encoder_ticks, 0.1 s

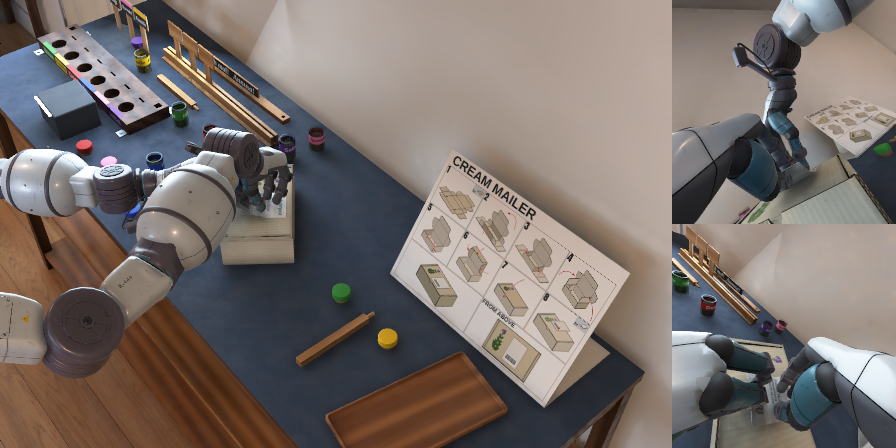R joints 86 13 -67 67 53 -59 13, 888 107 105, -1 0 -100, 80 60 -1, 14, tips 21 41 153, 30 75 154, 6 76 154. L joints 42 31 -36 101 -39 -26 75, 834 132 111, 80 -16 -58, -57 10 -81, 0, tips 21 -49 152, 30 -65 154, 6 -67 155. Torso joints 490. Base. Camera 593 -1150 1324, 24 66 -71, 94 -34 0
3030,2195,1290,2813,2654,1375,2197,14,21,41,153,30,75,154,6,76,154,2522,2406,1643,3193,1603,1754,2898,0,21,-49,152,30,-65,154,6,-67,155,490,0,0,2048

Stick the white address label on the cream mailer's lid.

3018,2188,1287,2805,2641,1391,2199,14,22,41,153,30,74,154,6,76,154,2517,2403,1647,3190,1597,1758,2900,0,21,-56,150,30,-61,152,6,-65,154,490,0,0,2048
